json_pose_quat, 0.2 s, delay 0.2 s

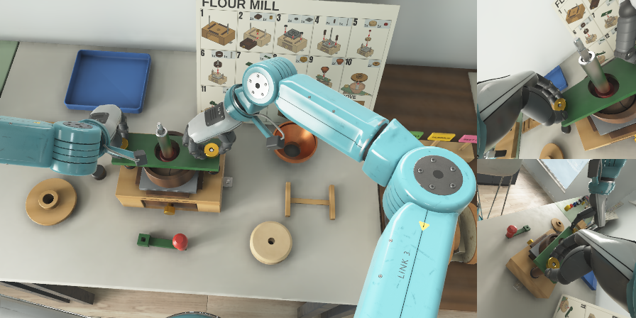R 470 -65 169, 0 -2 -100, -16 99 -2, 22, tips 16 28 124, 23 65 125, 6 65 125. L 472 117 169, 0 -1 -100, -99 -16 0, 23, tips 14 -27 124, 24 -65 125, 6 -64 124. Base. Camera 111 -128 918, 42 1 -91, 6 -100 2
{"right": {"position": [0.470, -0.065, 0.169], "rotation": [0.000, 0.082, -0.997, 0.008], "gripper": 0.022, "thumb": [0.016, 0.028, 0.124], "index": [0.023, 0.065, 0.125], "middle": [0.006, 0.065, 0.125]}, "left": {"position": [0.472, 0.117, 0.169], "rotation": [0.002, 0.763, -0.647, 0.001], "gripper": 0.023, "thumb": [0.014, -0.027, 0.124], "index": [0.024, -0.065, 0.125], "middle": [0.006, -0.064, 0.124]}, "base": [0.000, 0.000, 0.000]}

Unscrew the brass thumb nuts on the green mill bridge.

{"right": {"position": [0.472, -0.064, 0.168], "rotation": [-0.001, 0.474, -0.880, 0.002], "gripper": 0.007, "thumb": [0.015, 0.042, 0.120], "index": [0.023, 0.059, 0.123], "middle": [0.006, 0.060, 0.123]}, "left": {"position": [0.473, 0.116, 0.168], "rotation": [-0.002, 0.958, -0.288, -0.001], "gripper": 0.008, "thumb": [0.018, -0.035, 0.123], "index": [0.023, -0.061, 0.124], "middle": [0.007, -0.064, 0.125]}}
